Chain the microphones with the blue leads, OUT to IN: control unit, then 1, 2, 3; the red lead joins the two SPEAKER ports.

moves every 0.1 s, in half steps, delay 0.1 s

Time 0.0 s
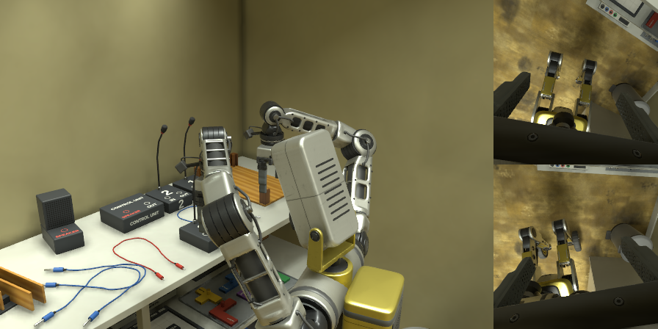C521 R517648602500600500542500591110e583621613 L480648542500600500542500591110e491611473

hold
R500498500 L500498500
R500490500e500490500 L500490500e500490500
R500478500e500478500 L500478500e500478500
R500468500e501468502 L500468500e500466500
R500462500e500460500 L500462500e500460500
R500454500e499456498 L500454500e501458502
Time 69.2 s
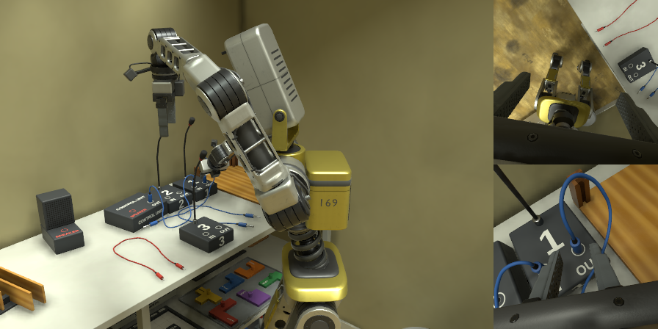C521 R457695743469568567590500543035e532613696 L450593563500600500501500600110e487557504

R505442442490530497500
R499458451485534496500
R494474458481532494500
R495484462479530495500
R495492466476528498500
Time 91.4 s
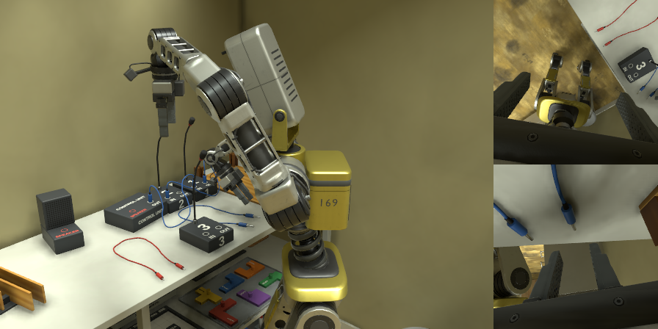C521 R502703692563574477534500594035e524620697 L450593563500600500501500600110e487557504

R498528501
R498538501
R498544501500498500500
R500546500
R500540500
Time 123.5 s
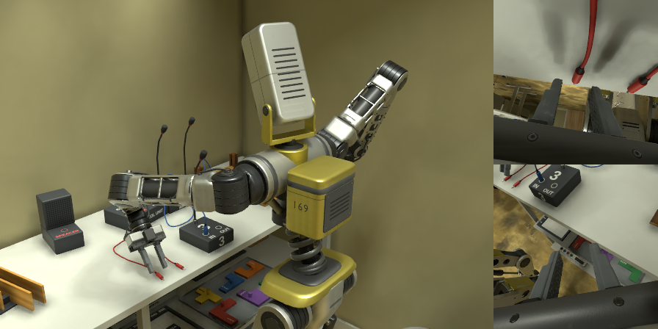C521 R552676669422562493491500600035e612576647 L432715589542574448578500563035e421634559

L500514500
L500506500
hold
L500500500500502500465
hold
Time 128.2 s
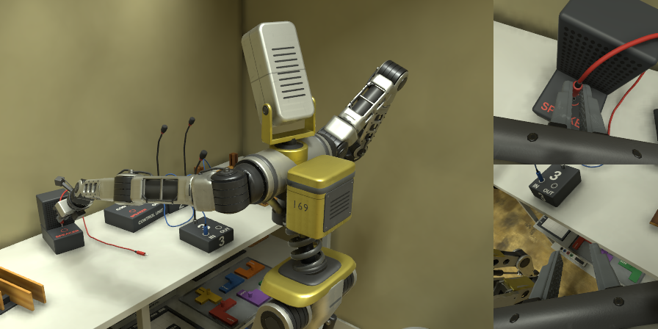C521 R552676669422562493491500600035e612576648 L342694637440567543559500581010e422635563

hold
hold
hold
L502502503
L505504506
L504508505
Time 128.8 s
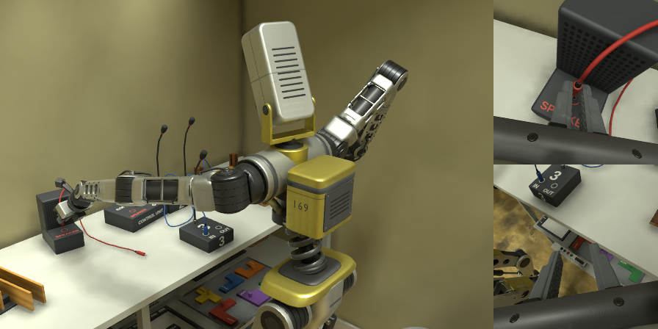C521 R552676669422562493491500600035e612576648 L343695638440567544559500581010e423636564

L501508502
L500508500
L500508500
L500512500
L500514500
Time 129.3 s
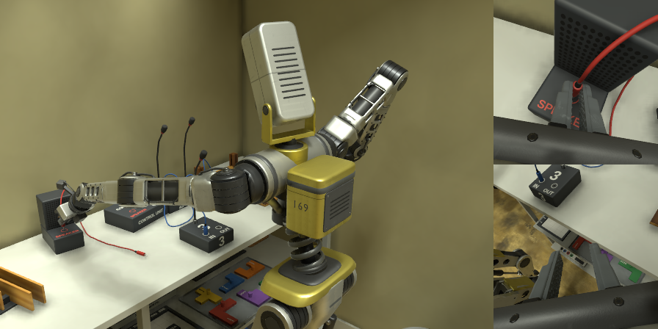C521 R552676669422562493491500600035e612576648 L343697638440567544559500581010e424637565

L500510500
hold
L500504500500500500500
hold
hold
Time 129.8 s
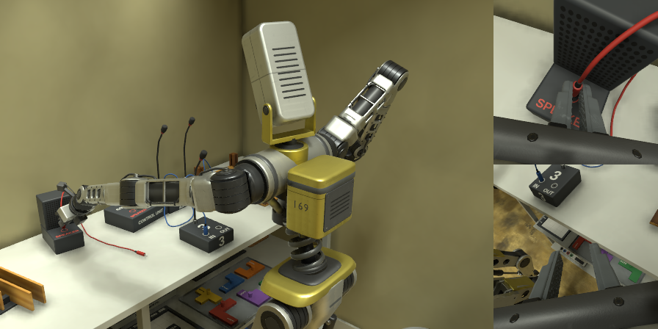C521 R552676669422562493491500600035e612576648 L343699638440567544559500581010e425639566

L500514500
L499526498
L498534501
L499538498
L502536496498500497500e528526529
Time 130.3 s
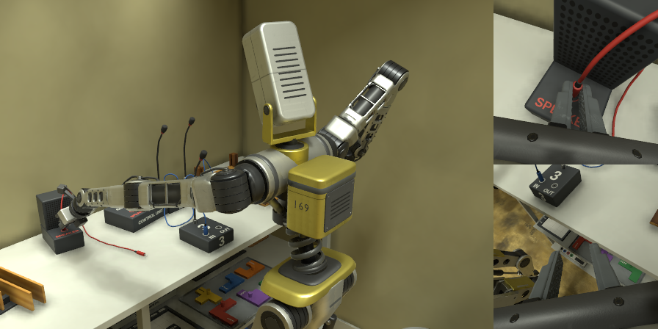C521 R552676668422562493491500600035e612576648 L343701639439566544559500581010e428642570

L505538494495500494500e520520520
L504536495e511512509
L504536495495500496500e502512499
hold
L504534495496500495500
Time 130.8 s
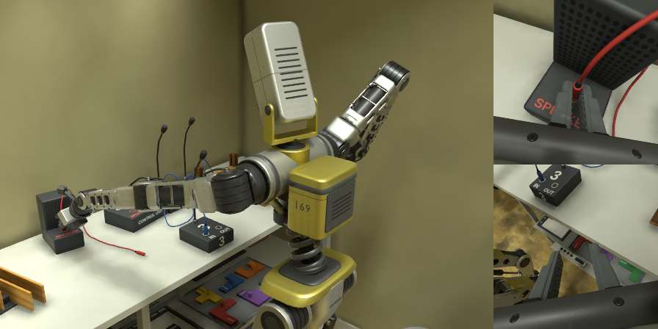C521 R553676668421561493491500600035e612577648 L343701639439565545559500581010e431645574

hold
hold
L503520498e482494476
L503510498498500497500e467480458
L502502496
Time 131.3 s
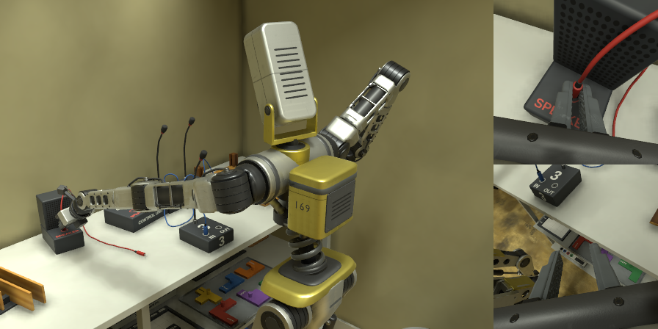C521 R552676669422562493491500600035e612576648 L343701639439566544559500581010e427642569

L502498496
hold
hold
hold
hold
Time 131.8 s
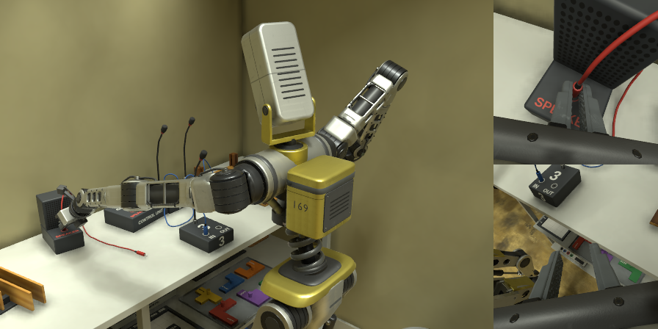C521 R552676669422562493491500600035e612576647 L343701638440566545559499581010e425641567

L500498500498500501525
hold
hold
hold
L505492496
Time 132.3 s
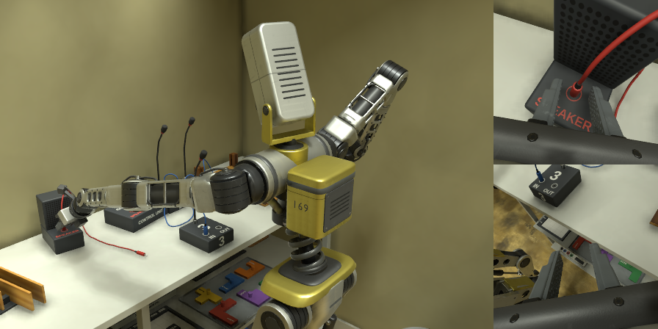C521 R552676669422562493491500600035e612576647 L343701638440566544559500581035e426641567

L513484491
L523472481499500498500
L538458470498498497500
L546442461497498492500
L549428455492496486500
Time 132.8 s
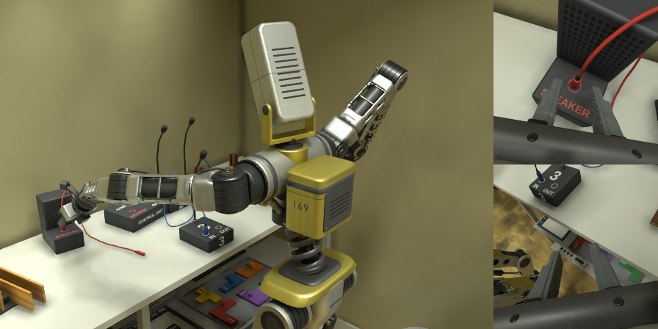C521 R552676669422562493491500600035e612576647 L348695635440567543559501581035e419629556

L545424450486492481500
L543432451484490475500
L539448452482490471500
L537468453481490467500
L537484453481490467500
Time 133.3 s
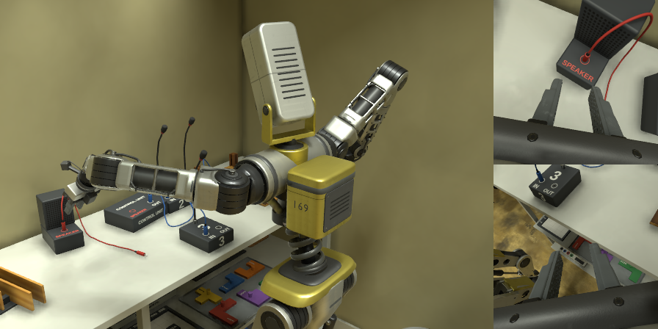C521 R552676669422562493491500600035e612576648 L360677621451582530553500585035e416613541

L537494453482490466500
L539498452482490466500
L537500453482488466500
L537502453484488467500
L539504455485490466500
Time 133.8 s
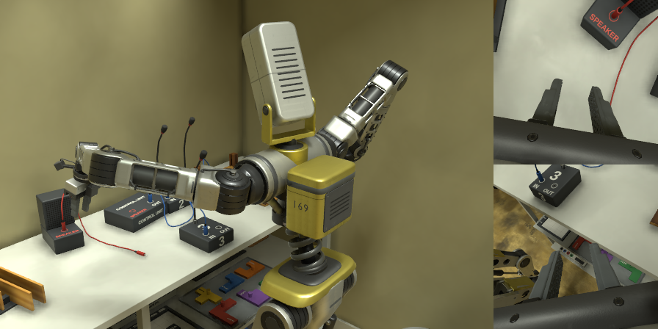C521 R552676669422562493491500600035e612576647 L370675608477597511543500590035e416610539

L537506453485490466500e500500497
L539506455485490466500e500500500
L539504455487488465500
L539506455487488465500
L539508455488488467500
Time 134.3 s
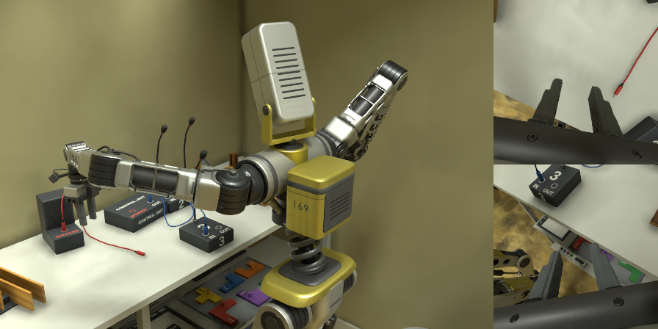C521 R552676669422562493491500600035e612576647 L382676594512599496533500595035e416611537

L539508455490490465500
L539506455491490464500
L537506456491488464500
L535506457490488465500
L533506461492490469500
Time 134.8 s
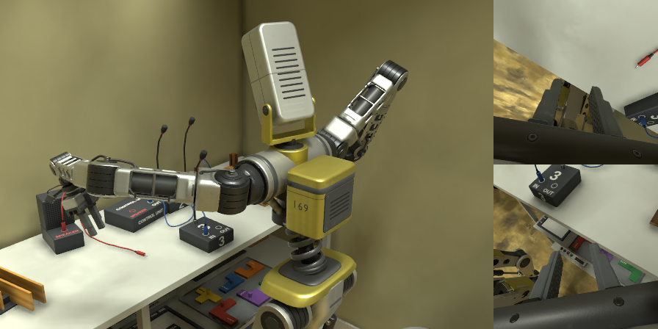C521 R552676669422562493491500600035e612576647 L391678583541591491523499597035e415615534

L529504469496492474500
L521502477496494481500
L512502486496498488500
hold
hold
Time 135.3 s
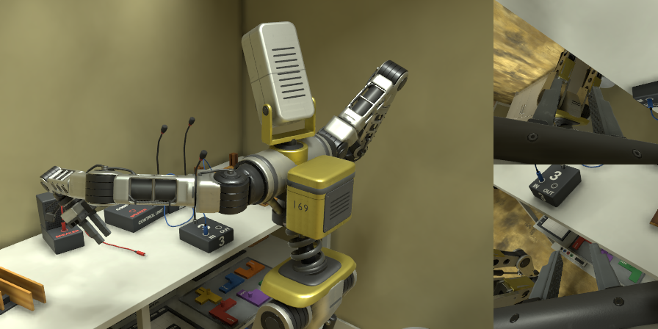C521 R552676669422562493491500600035e612576647 L398679575560579490517500599035e415620531

L500500500500500500500
hold
B500500497
B500500487
B500500471
L501498502 B500500455
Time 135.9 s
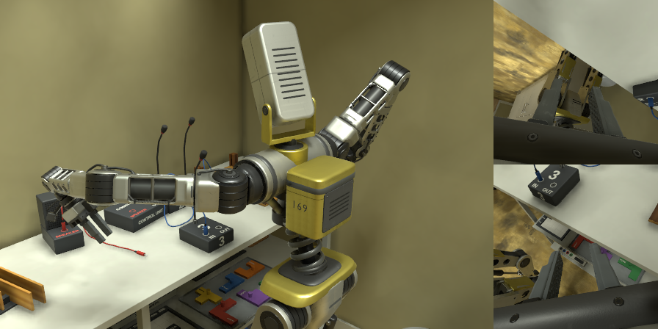C521 R554676668422562495494500600035e613576646 L398679578560579488519500598035e414620533

R503500500 L501498504 B500500443
B500500436
B500500434
B500500438
B500500447
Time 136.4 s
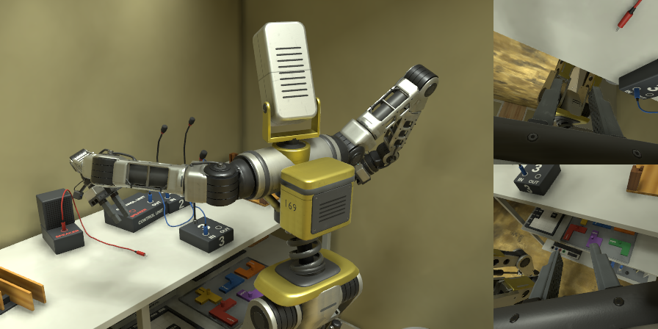C521 R579676660423562515519500598035e631576623 L406679612555579473543500590035e410620566

B500500461
B500500477
L499500498
R497500500 L498500497
hold
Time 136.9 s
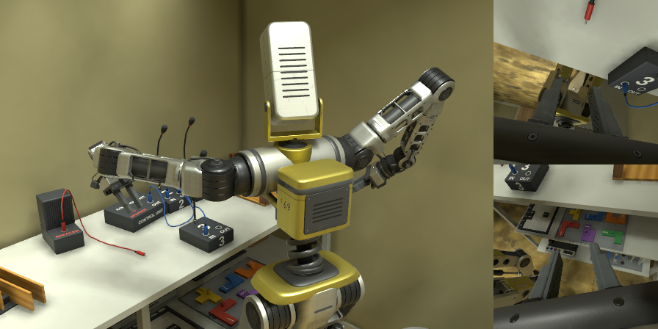C521 R587676656424562521527500596035e635576615 L410679622553579469550500586035e410620576

hold
hold
L500514500
L500532500
L500556500
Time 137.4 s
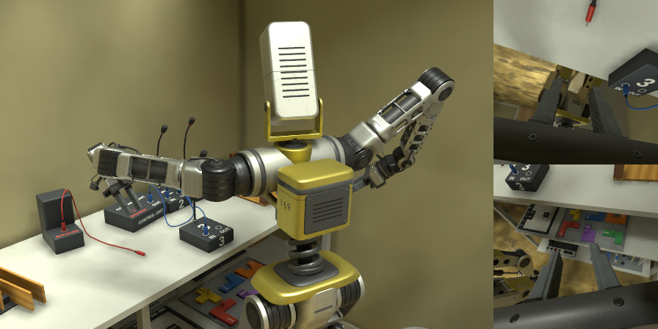C521 R586676656424562521526500596035e635576616 L410681622553579469550500587035e410620575

L500574500
L502580499
L500574500
L500558500
L500540500
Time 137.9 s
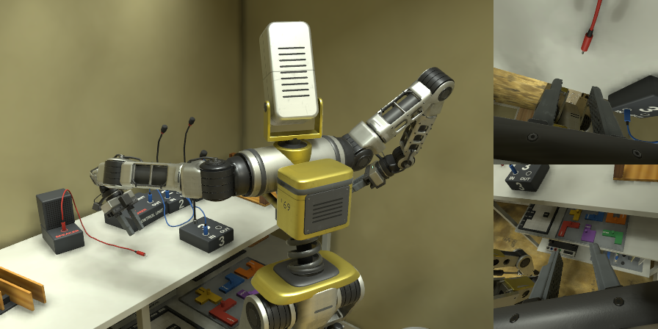C521 R586676657424562521526500596035e635576616 L410701622553579469550500587035e412631580

L501520502
hold
hold
hold
hold
L500510500
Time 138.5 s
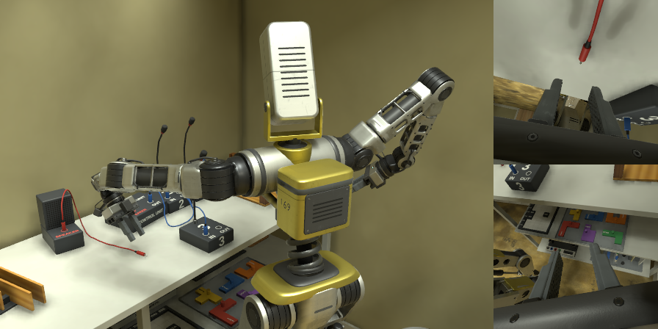C521 R586676656424562521526500596035e635576616 L410703622553579469550500587035e413633581

L500522500
L501534502
L501542504
L501546504
L502544503
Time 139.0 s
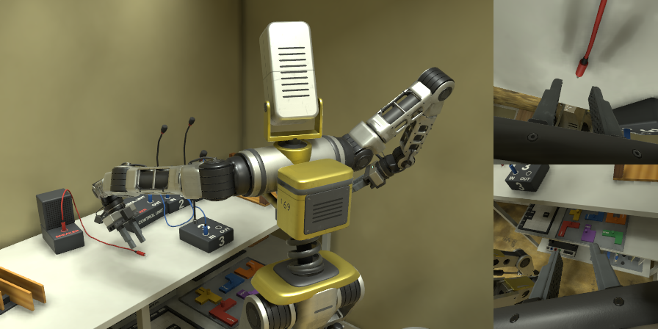C521 R586676656424562521526500596035e635576616 L410712623553579469550500587035e415637583

L501536502
L501526502
L501514502
hold
hold
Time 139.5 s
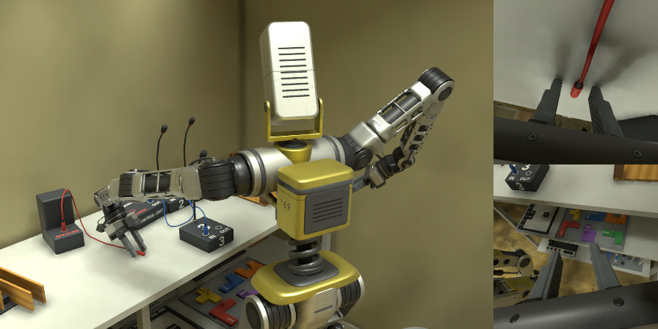C521 R586676657424562521526500596035e635576616 L410719623553579469550500586035e419643588

L500502500500500500465
hold
hold
hold
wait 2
L500488503502500503500
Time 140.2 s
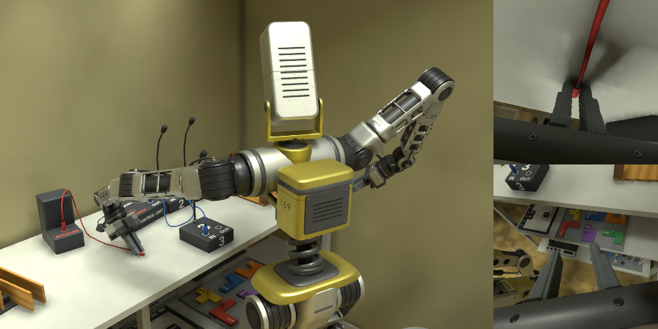C521 R586676656424562521526500596035e635576616 L410719623553579469550500586011e419643588

L498470504503502508500
L493446508507502512500e469438464
L494428512511500519500
L494418519516502525500
L492420526518504529500
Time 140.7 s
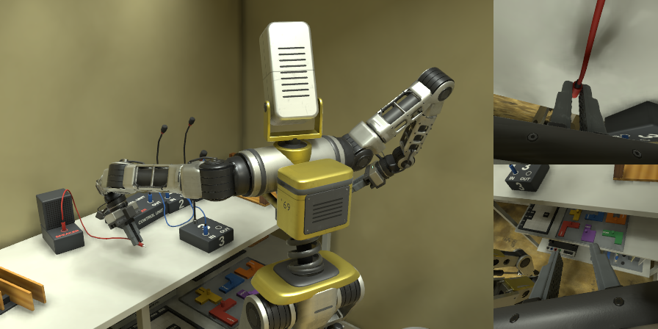C521 R586676657424562521526500596035e635576616 L409706625542587474551501586011e411627577

L490430530518504529500
L491442531520504530500
L490454534520504530500
L490462537520504530500
L489470540520506530500
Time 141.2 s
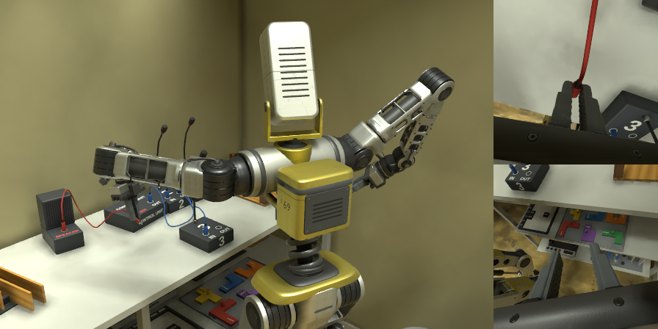C521 R586676656424562521526500596035e635576616 L407690633517598489554500584011e409617571

L489474540520506530500e502474496
L489480540521506529500e502478496
L491484541521506529500e503482500
L489488543521506529500
L490490544522506531500
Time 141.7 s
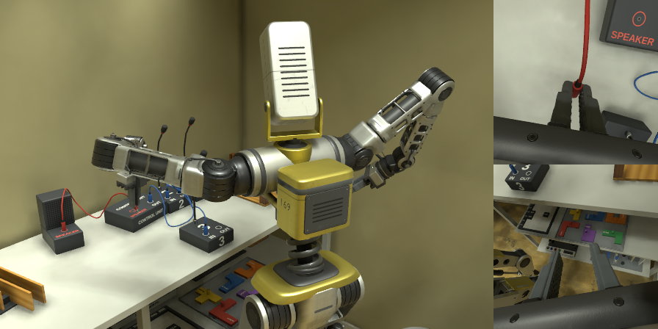C521 R586676656424562521526500596035e635576616 L404684644489599508558500581011e409611570

L490492544524506530500
L490494544523506528500
L489496545523506528500
L489500545523506528500
L487504547523506528500
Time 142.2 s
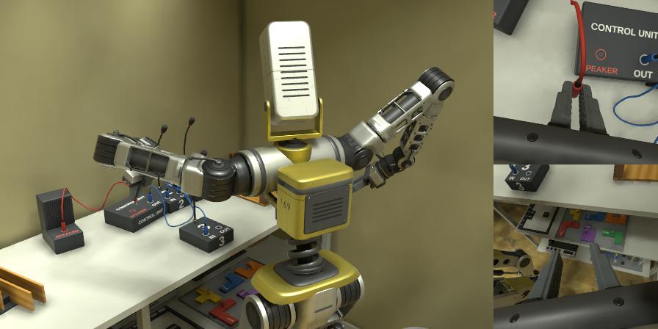C521 R586676657424562521526500596035e635576616 L401682658462587532563500577011e410611573

L485508548524506530500
L482516550524506527500
L482526550523506525500
L480540544517504520500
L480550534512504513500
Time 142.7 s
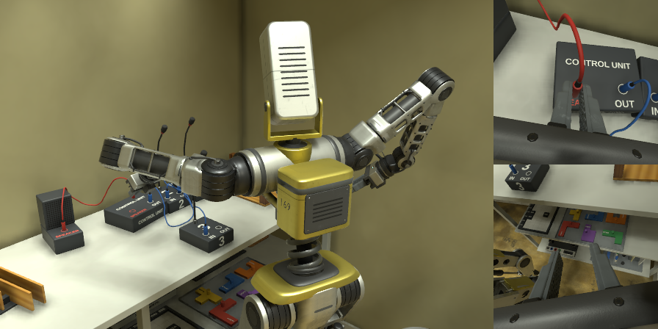C521 R586676656424562521526500596035e635576616 L397685670446568549567500574011e412616579

L482544523506502508500
L487532512502500503500
L494516505
hold
L500500500
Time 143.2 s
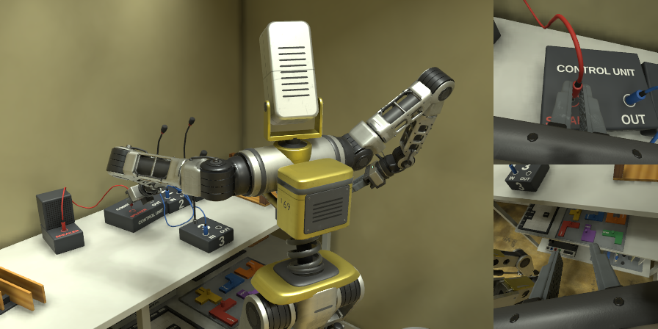C521 R586676657424562521526500596035e635576616 L393695675442561554568500573011e414624585

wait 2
L501506502
L502510503
L501510502
L500510500
L500512500
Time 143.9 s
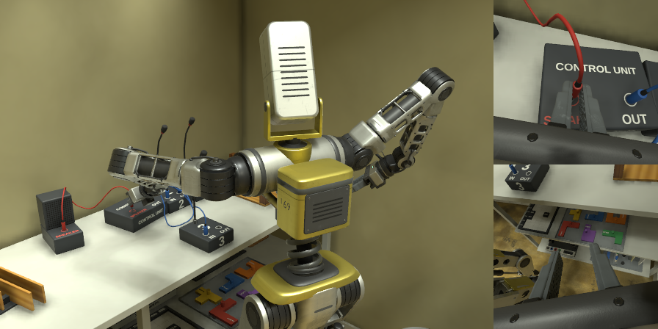C521 R586676657424562521526500596035e635576616 L393697676442561554568500573011e415625586

L501512502
L500510500
hold
hold
L500516500
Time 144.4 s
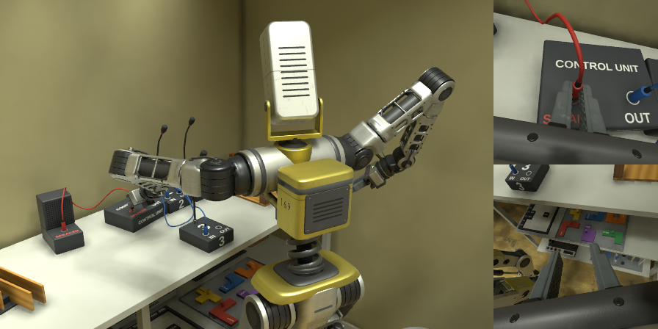C521 R586676656424562521526500596035e635576616 L393699676442561554568500573011e415626586

L500526500
L500534500
L499538498
L499534498496500495500
L499534498492500493500
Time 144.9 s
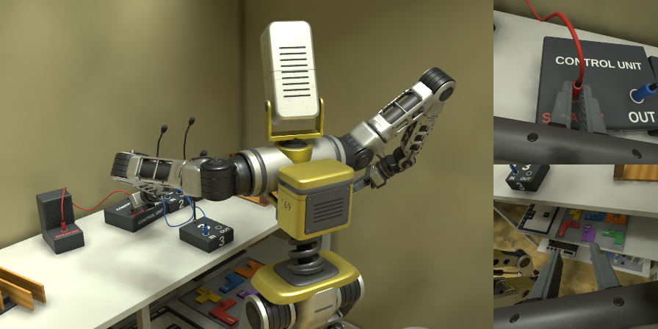C521 R586676656424562521526500596035e635576616 L393701676441559555568500573011e416629587

hold
L499534498494502495500
L499534498496502495500e504504505
hold
hold
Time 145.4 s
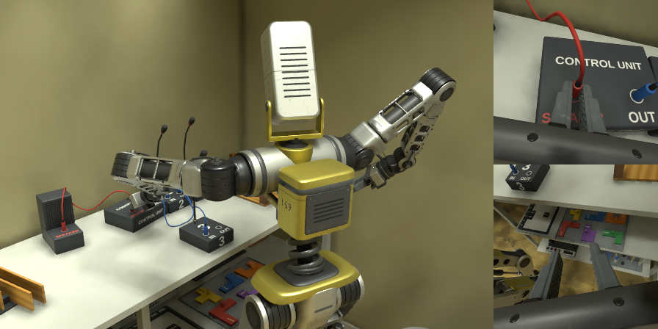C521 R587676656424562521526500596035e635576616 L393701676441559555568500573011e416628587

hold
L499522498
L499510498
L499504498495500496500
L499500498
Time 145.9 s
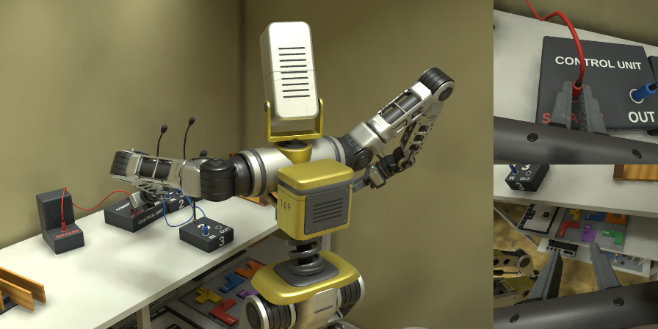C521 R586676656424562521526500596035e635576616 L393701676442561554568500573011e415628587

hold
L499498498
hold
hold
L499498498500500500524
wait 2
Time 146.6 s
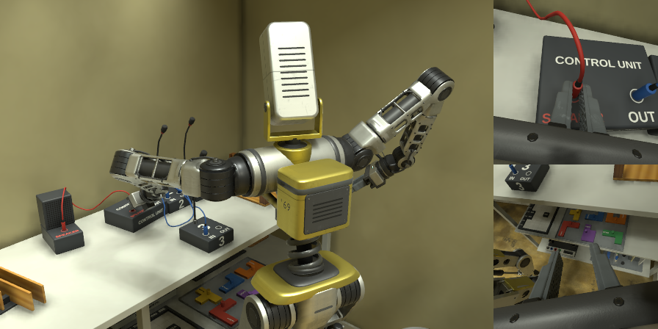C521 R586676657424562521526500596035e635576616 L393701676442561554568500573034e415627587

hold
L506498498
L515488489
L524472478
L535456467
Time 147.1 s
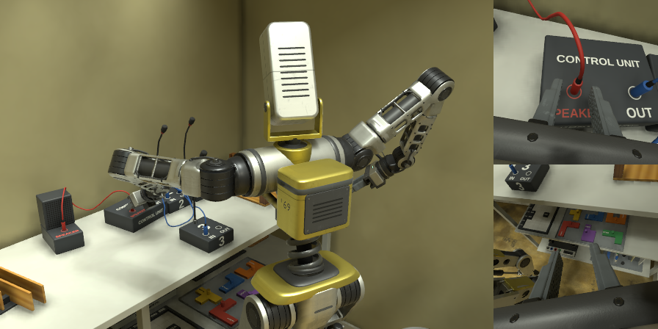C521 R586676657424562521526500596035e635576616 L395699674442562554568500573035e415626586

L545442457
L550430453
L549426455
L543428461
L535440470
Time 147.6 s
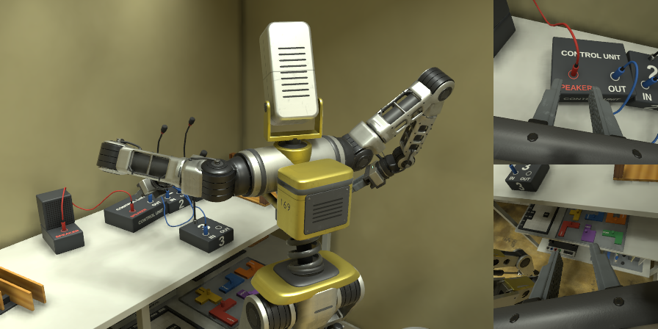C521 R586676656424562521526500596035e635576616 L408681662443561554568500573035e410617576

L522458479
L512478489
L505492496
hold
hold
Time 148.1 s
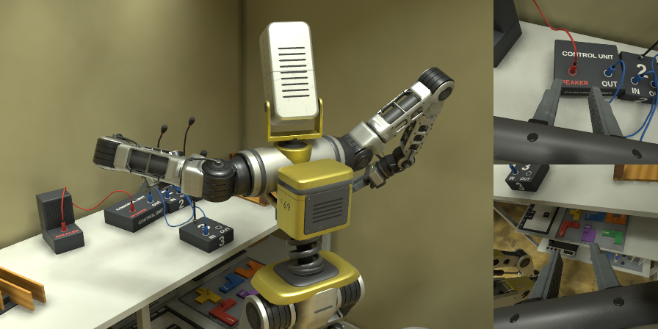C521 R586676657424562521526500596035e635576616 L412673658442562554568500573035e410612572

hold
hold
hold
hold
hold
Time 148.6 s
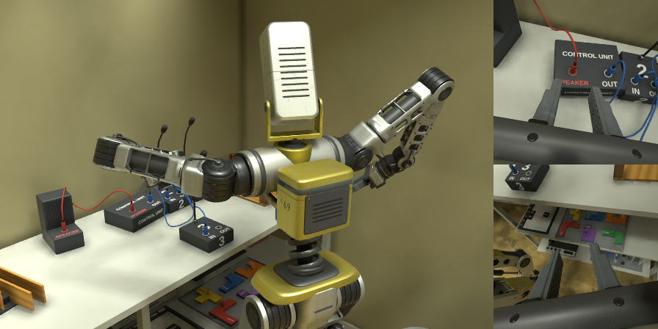C521 R586676656424562521526500596035e635576616 L412674658442562554568500573035e410612572

hold
hold
hold
hold
hold
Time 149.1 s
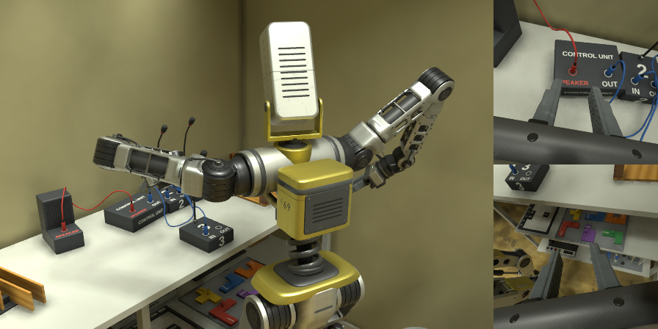C521 R586676656424562521526500596035e635576616 L412674658442562554568500573035e410612572

done
